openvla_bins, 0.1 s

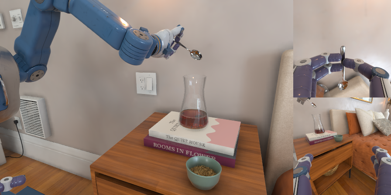R -217 176 288, 92 -2 39, 38 24 -89, 126, tips 0 -75 146, 12 74 147, -12 74 147. L 106 -195 660, 57 -28 77, 46 -67 -59, 0, tips 0 10 129, 12 -9 129, -12 -5 130. Camera 361, -4 -96 -28

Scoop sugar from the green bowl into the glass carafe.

128 128 128 128 128 128 255 128 128 128 128 128 128 128 128 128 127 122 128 120 122 138 0 128 128 128 128 128 128 128 128 128
